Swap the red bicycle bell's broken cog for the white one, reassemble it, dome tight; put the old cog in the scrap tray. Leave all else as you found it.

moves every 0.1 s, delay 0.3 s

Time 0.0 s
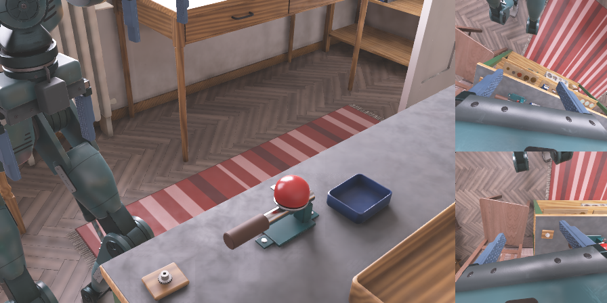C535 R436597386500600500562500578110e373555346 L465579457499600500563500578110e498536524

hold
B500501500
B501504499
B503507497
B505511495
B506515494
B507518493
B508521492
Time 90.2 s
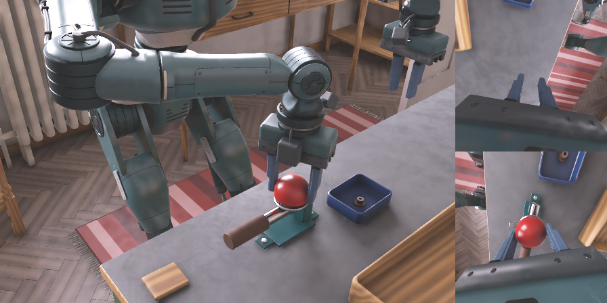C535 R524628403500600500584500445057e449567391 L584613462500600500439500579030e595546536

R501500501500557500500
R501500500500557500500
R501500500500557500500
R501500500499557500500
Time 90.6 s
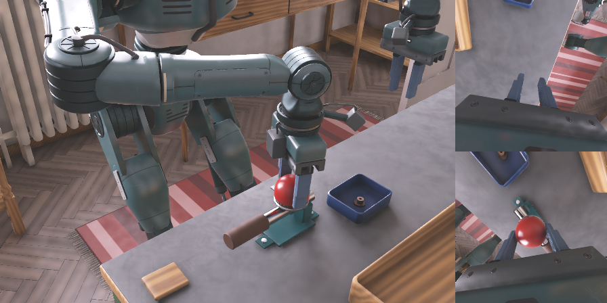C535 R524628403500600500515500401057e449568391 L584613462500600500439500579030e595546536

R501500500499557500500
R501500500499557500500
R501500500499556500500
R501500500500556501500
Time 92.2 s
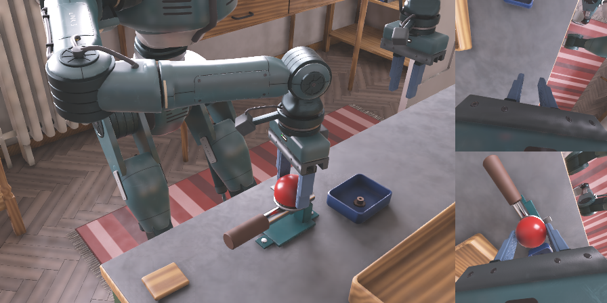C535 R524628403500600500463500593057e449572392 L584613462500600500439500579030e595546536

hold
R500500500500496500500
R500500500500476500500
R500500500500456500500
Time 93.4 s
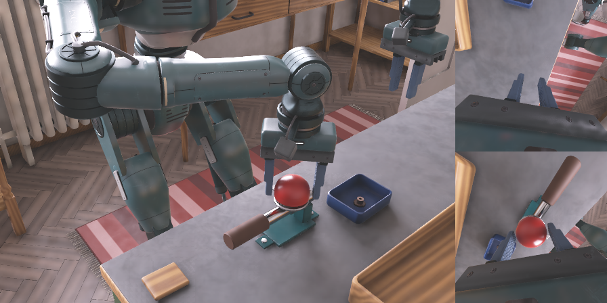C535 R524628403500600500400500502066e449570392 L584613462500600500439500579030e595546536

R500500500500443500500
R500500500500444500500
R500500500500444500500
R500500500500443500500
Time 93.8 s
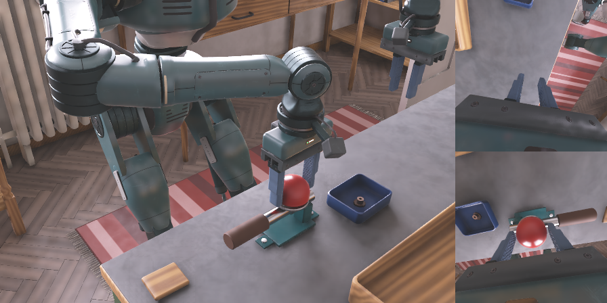C535 R524628403500600500431500428066e449569392 L584613462500600500439500579030e595546536

R500500500500443500500
R500500500500443500500
R500500500500444500500
R500500500500444500500
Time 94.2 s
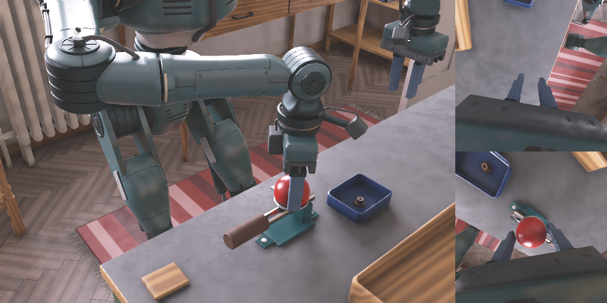C535 R524628403500600500507500400066e449568391 L584613462500600500439500579030e595546536

R500500500500444500500
R500500500500444501500
R500500500500443501500e501494500
R500500500501443500500
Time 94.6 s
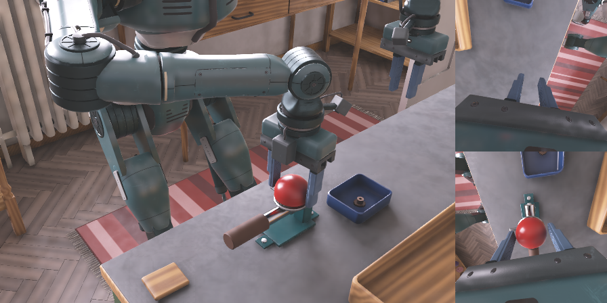C535 R524628403500600500579500438066e449568391 L584613462500600500439500579030e595546536

R500499500501443500500
R500500500500444500500
R500500500500444500500
R500500500500444500500
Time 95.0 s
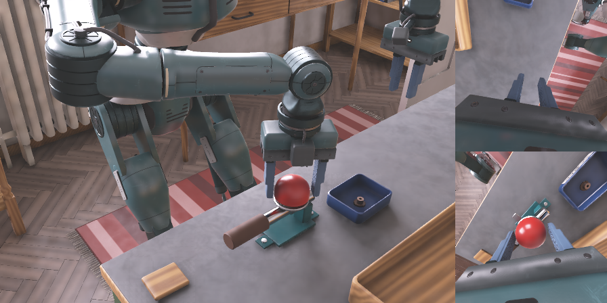C535 R524628403500600500599500517066e450566391 L584613462500600500439500579030e595546536

R500500500500444500500
R500500500500447500500
R500500500500467500500
R500500500500488500500
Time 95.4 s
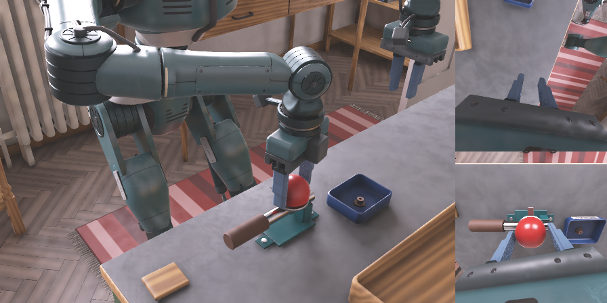C535 R524628403500600500554500584066e450565391 L584613463500600500439500579030e595546536

hold
hold
R500500500500500500460
R500500500500500500460
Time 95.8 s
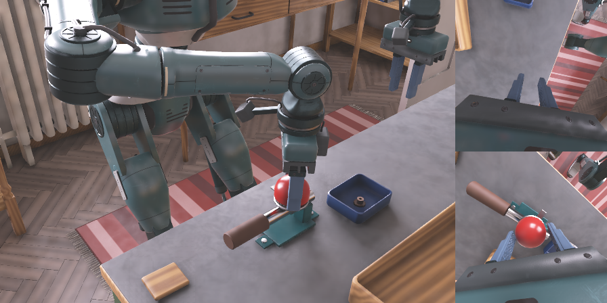C535 R524628403500600500506500600066e450565391 L584613462500600500439500579030e595546536

R500500500500500500460
R500500501500500500490
R500500501500504500490
R500500501500523500490
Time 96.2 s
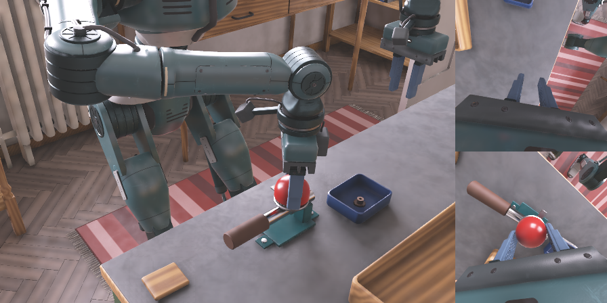C535 R524628403500600500506500600058e450565391 L584613462500600500439500579030e595546536

R500500501500544500500
R500500501500555500500
R500500501500557500500
R500500501500557500500
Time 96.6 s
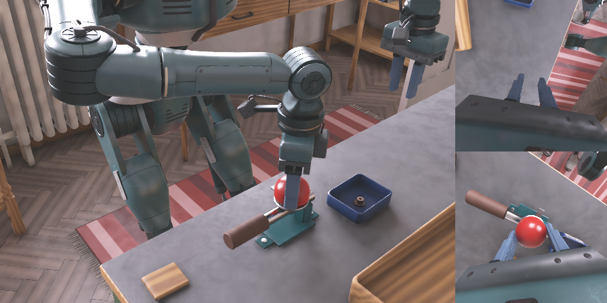C535 R524628403500600500528500596058e450565391 L584613462500600500439500579030e595546536

R500500501500557500500e500500500
R500500501500557500500
R500500501500558500500
R500500501500558500500
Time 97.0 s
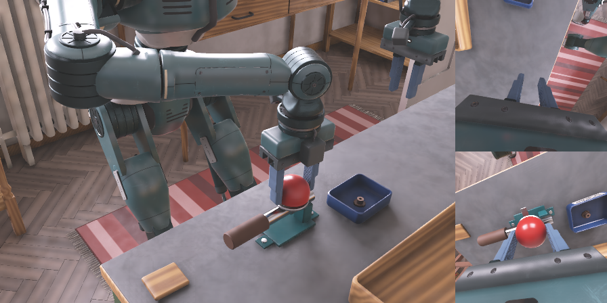C535 R524628403500600500589500545058e449566391 L584613462500600500439500579030e595546536

R501500501500557500500
R501500501500557500500
R501500501500558500500
R501500501500557500500e500499500
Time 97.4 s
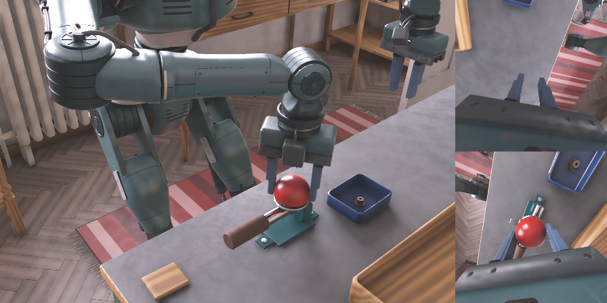C535 R524628403500600500593500463058e449567391 L584613462500600500439500579030e595546536

R501500501500557500500
R501500501500557500500
R501500501500557500500
R501500500500557500500
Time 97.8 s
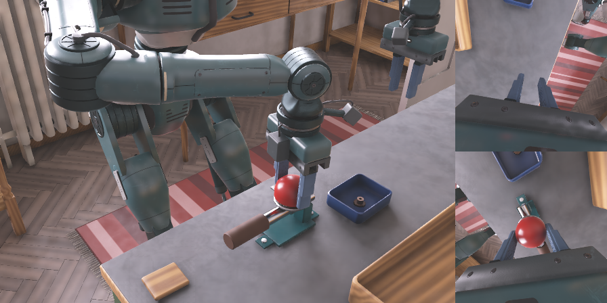C535 R524628403500600500535500406058e449568391 L584613462500600500439500579030e595546536

R501500500499557500500
R501500500499558500500
R501500500499558500500
R501500500499557500500
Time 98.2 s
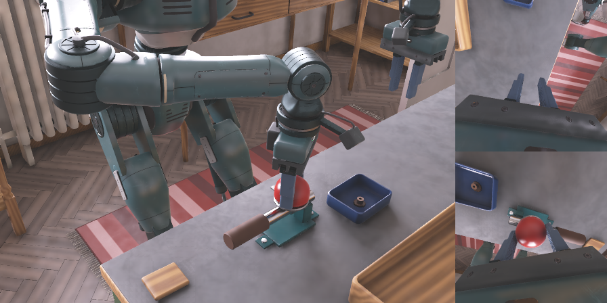C535 R524628403500600501455500411058e449568392 L584613462500600500439500579030e595546536

R501500500499557500500
R501500500500557500500
R501500500500556500500e500499500
R500500500500557500500
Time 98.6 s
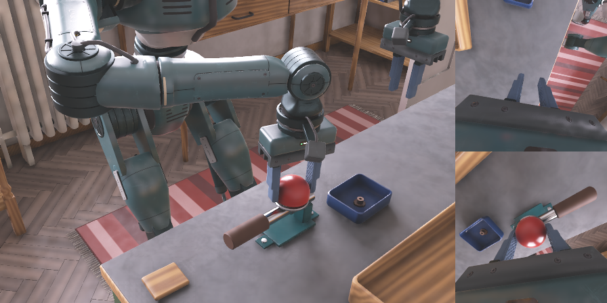C535 R524628403500600500403500475058e449570392 L584613462500600500439500579030e595546536

R500500500500557500500
R500500500500557500500
R500500500500553500500
R500500500500533500500
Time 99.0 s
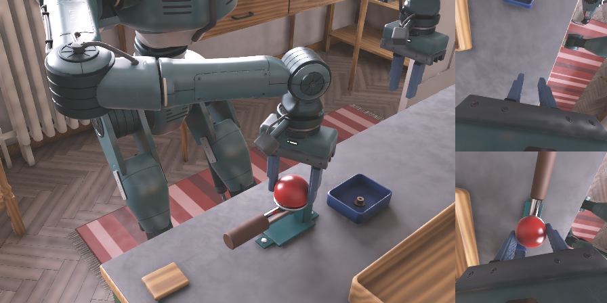C535 R524628403500600500416500555057e449571392 L584613462500600500439500579030e595546536

R500500500500513500500
hold
hold
R500500500500500500510
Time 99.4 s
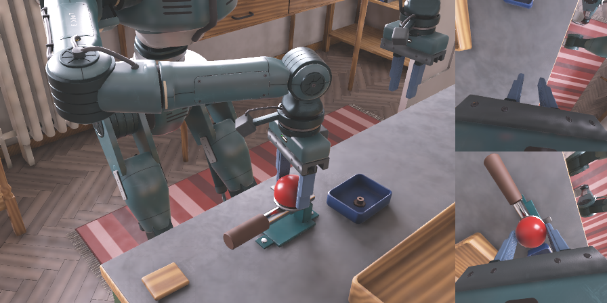C535 R524628403500600500463500593057e449572392 L584613462500600500439500579030e595546536

R500500500500500500508
hold
hold
R500500500500496500500
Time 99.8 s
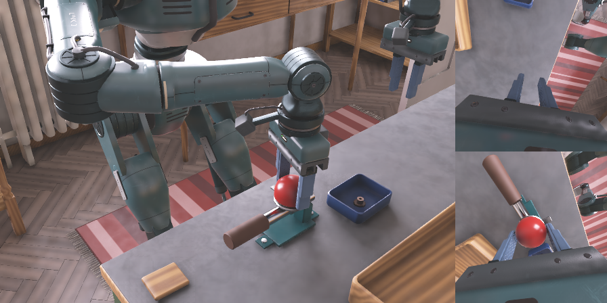C535 R524628403500600500463500593065e449572392 L584613462500600500439500579030e595546536

R500500500500477500500
R500500500500456500500
R500500500500447500500
R500500500500445500500
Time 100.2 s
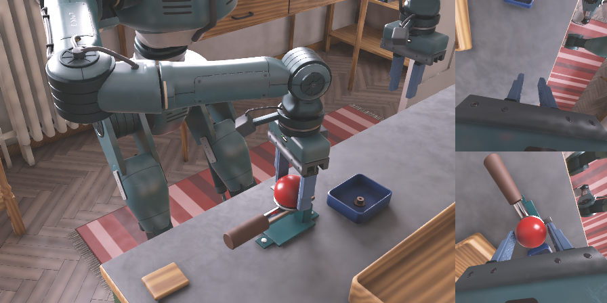C535 R524628403500600500457500590066e449572392 L584613462500600500439500579030e595546536

R500500500500444500500
R500500500500444500500
R500500500500444500500
R500500500500445500500
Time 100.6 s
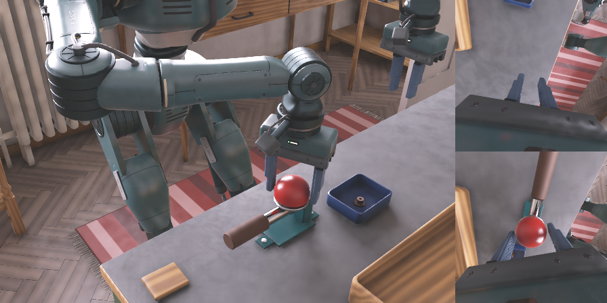C535 R524628403500600500406500535066e449571392 L584613462500600500439500579030e595546536

R500500500500445500500
R500500500500444500500
R500500500500445500500
R500500500500445500500
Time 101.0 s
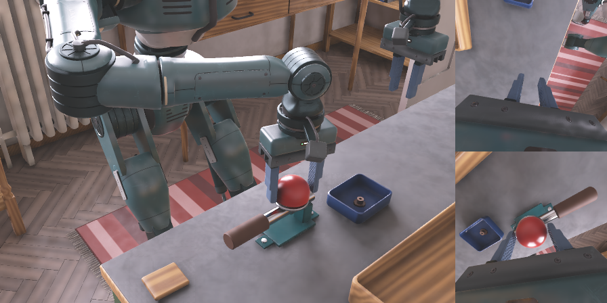C535 R524628403500600500411500455066e449570392 L584613462500600500439500579030e595546536

R500500500500444500500
R500500500500444500500
R500500500500444500500
R500500500500444500500
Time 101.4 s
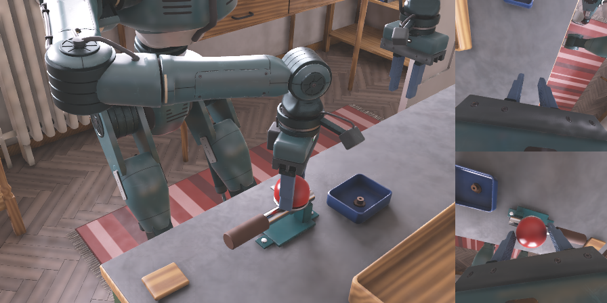C535 R524628403500600500472500404066e449569392 L584613462500600500439500579030e595546536

R500500500500444500500
R500500500500445500500
R500500500500444500500
R500500500500444501500
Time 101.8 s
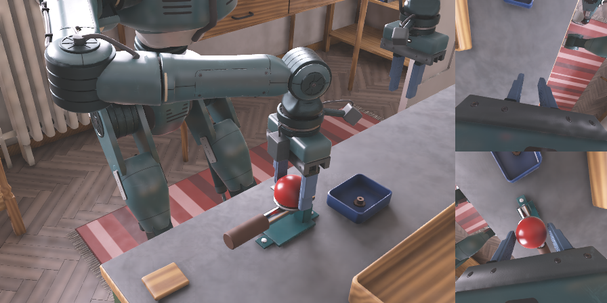C535 R524629403500600500552500415066e449568391 L584613462500600500439500579030e595546536

R500500500500445501500
R500500500501444500500
R500500500501444500500
R500500500500444500500e502494500
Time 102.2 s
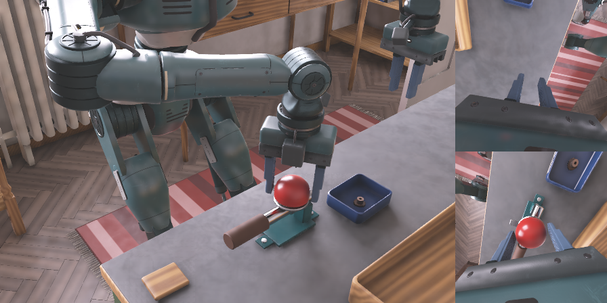C535 R524628403500600500598500480066e449567391 L584613462500600500439500579030e595546536

R500500500500445500500
R500499500500445500500
R500500500500445500500
R500500500500448500500
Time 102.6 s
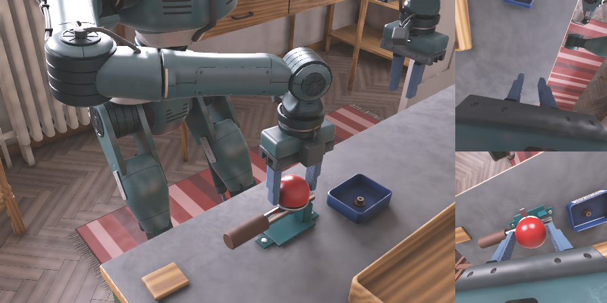C535 R524628403500600500581500559066e450566391 L584613462500600500439500579030e595546536

R500500500500467500500
hold
R500500500500498500500
hold
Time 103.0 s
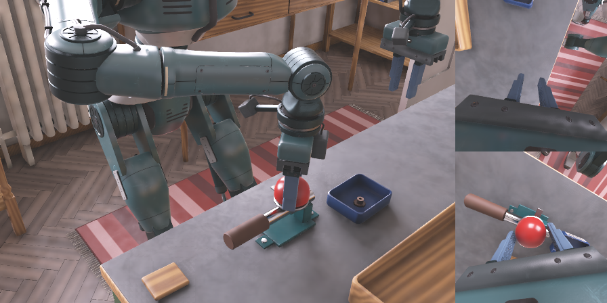C535 R524628403500600500518500598066e450565391 L584613462500600500439500579030e595546536

hold
R500500500500500500460
R500500500500500500460
R500500500500500500460
R500500501500500500490
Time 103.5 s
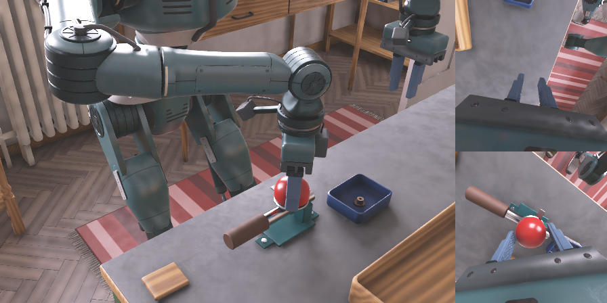C535 R524628403500600500513500599066e450565391 L584613462500600500439500579030e595546536

R500500501500504500490
R500500501500522500490
R500500501500542500500
R500500501500552500500
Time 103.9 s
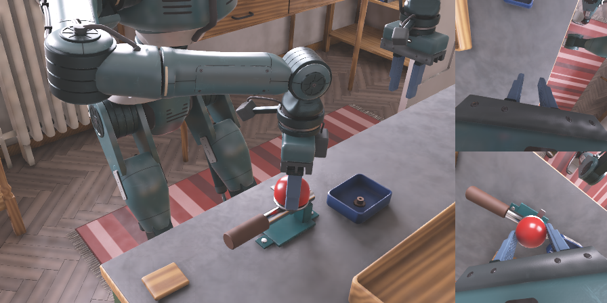C535 R524628403500600500514500599058e450565391 L584613462500600500439500579030e595546536

R500500501500554500500
R500500501500554500500
R500500501500554500500
R500500501500554500500
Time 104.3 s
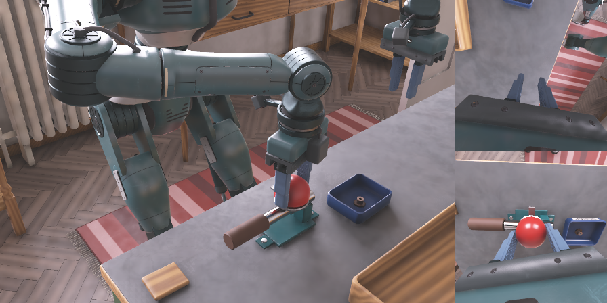C535 R524628403500600500568500574058e450566391 L584613462500600500439500579030e595546536

R500500501500554500500
R501500501500554500500e500499500
R501500501500554500500
R501500501500554500500
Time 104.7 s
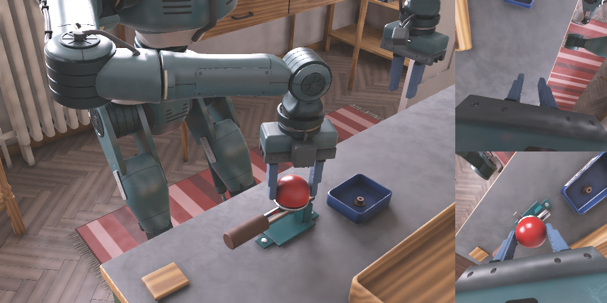C535 R524628403500600500600500504058e449567391 L584613462500600500439500579030e595546536

R501500501500554500500
R501500501500554500500
R501500501500553500500
R501500501500553500500
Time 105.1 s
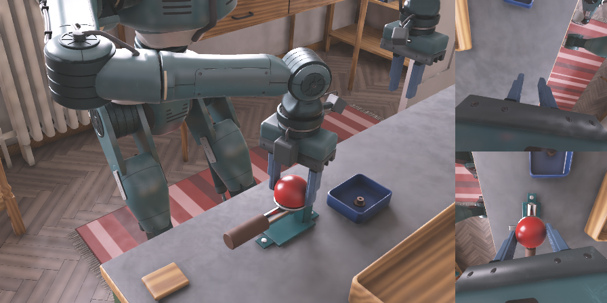C535 R524628403500600500573500432058e449567391 L584613462500600500439500579030e595546536

R501500501500554500500
R501500500500554500500
R501500500500554500500
R501500500499555500500
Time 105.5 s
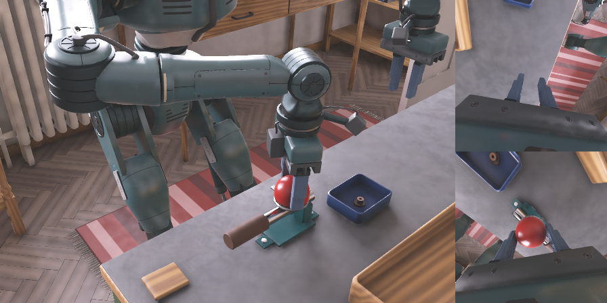C535 R524629403500600500503500400058e449568391 L584613462500600500439500579030e595546536

R501500500499554500500e500499500
R501500500500554500500
R501500500500553501500
R501500500500553501500
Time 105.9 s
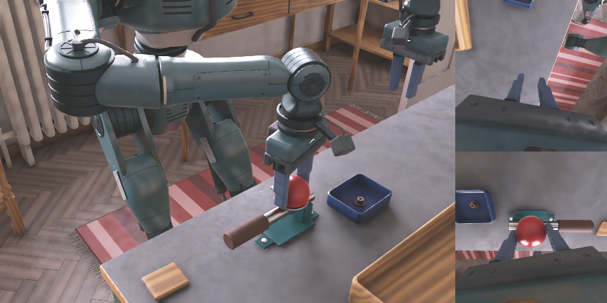C535 R524629403500600500431500428058e449569392 L584613462500600500439500579030e595546536

R501501500499554501500
R500501500499554501500
R500501500500553501500
R500501500500546500500
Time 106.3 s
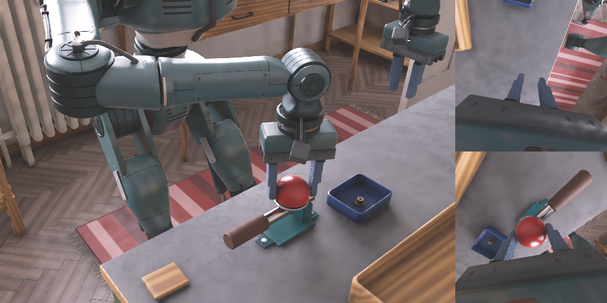C535 R524629403500600501400500498058e449570392 L584613462500600500439500579030e595546536

R500501500500539500500
R500500500500534500500
R500500499500528500500
R500500499500519500500
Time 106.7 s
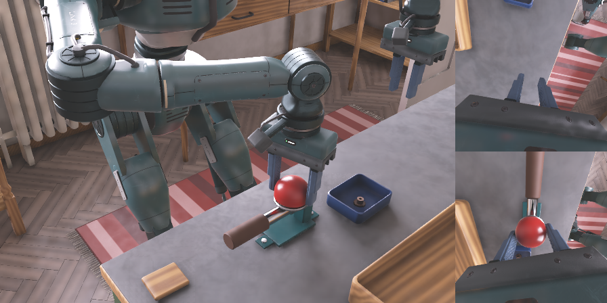C535 R524629403500600500423500564058e449572392 L584613463500600500439500579030e595546536

R500500500
R500500500
hold
R500500500500501500522
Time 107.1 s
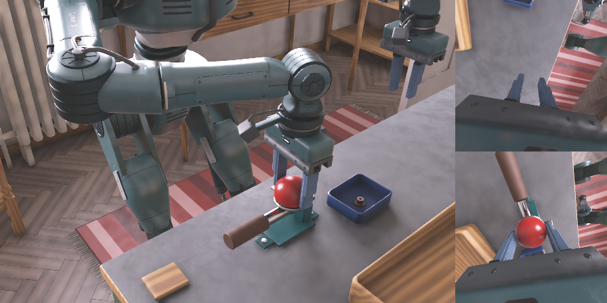C535 R524629403500600500447500585058e449572392 L584613463500600500439500579030e595546536

hold
hold
hold
hold
hold
